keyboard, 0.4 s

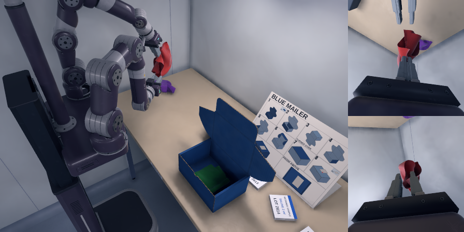R -103 693 1087, 28 5 96, -96 0 28, 24. L -98 586 1153, 27 90 35, -87 7 49, 2. Base. Camera 951, -2 66 75, 100 3 0

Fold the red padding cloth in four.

R> d5 f1 w14 L> x2
